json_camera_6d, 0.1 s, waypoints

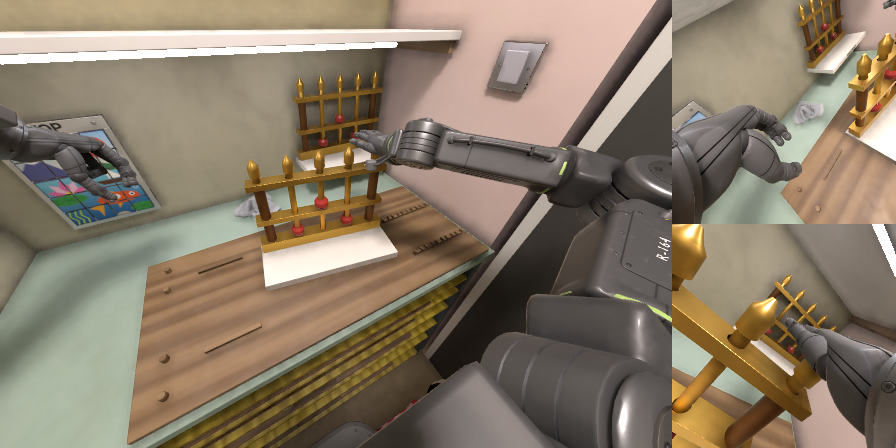R 83 -155 577, -14 37 92, -28 -91 32, 25, tips 47 87 63, 22 121 82, 4 129 86, -15 122 82, -33 103 72. L -368 -62 380, 26 71 65, 4 67 -74, 32, tips 13 -17 104, 19 -61 106, 5 -62 105, -8 -34 55, -18 -33 50. Base. Camera 491, 0 -75 -67
{"right": {"position": [0.083, -0.155, 0.577], "rotation": [-0.951, 0.209, -0.227, -0.276, -0.905, 0.323], "gripper": 0.025, "thumb": [0.047, 0.087, 0.063], "index": [0.022, 0.121, 0.082], "middle": [0.004, 0.129, 0.086], "ring": [-0.015, 0.122, 0.082], "little": [-0.033, 0.103, 0.072]}, "left": {"position": [-0.368, -0.062, 0.380], "rotation": [0.965, -0.219, -0.145, 0.039, 0.668, -0.743], "gripper": 0.032, "thumb": [0.013, -0.017, 0.104], "index": [0.019, -0.061, 0.106], "middle": [0.005, -0.062, 0.105], "ring": [-0.008, -0.034, 0.055], "little": [-0.018, -0.033, 0.050]}, "base": [0.000, 0.000, 0.000]}

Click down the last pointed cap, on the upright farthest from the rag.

{"right": {"position": [0.084, -0.161, 0.574], "rotation": [-0.951, 0.205, -0.229, -0.273, -0.907, 0.320], "gripper": 0.025, "thumb": [0.046, 0.087, 0.062], "index": [0.022, 0.120, 0.081], "middle": [0.004, 0.129, 0.086], "ring": [-0.015, 0.121, 0.083], "little": [-0.034, 0.104, 0.070]}, "left": {"position": [-0.367, -0.063, 0.381], "rotation": [0.965, -0.218, -0.144, 0.039, 0.667, -0.744], "gripper": 0.032, "thumb": [0.013, -0.018, 0.104], "index": [0.019, -0.061, 0.106], "middle": [0.005, -0.062, 0.105], "ring": [-0.008, -0.034, 0.055], "little": [-0.017, -0.033, 0.050]}, "base": [0.000, 0.000, 0.000]}
